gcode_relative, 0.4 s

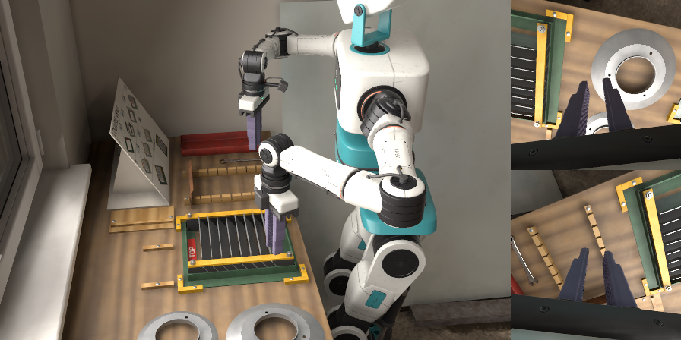R 371 -118 199, 0 0 -100, 31 95 0, 22. L 297 367 194, 1 -1 -100, -49 87 -1, 22. Base. Camera 267 1573 1135, 5 -85 -52, -100 -6 -1

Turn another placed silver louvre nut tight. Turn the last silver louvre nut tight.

T1 G91 G1 X0.1 Y-0.2 Z-0.5
T2 G91 G1 X-11.8 Y4.3 Z4.5
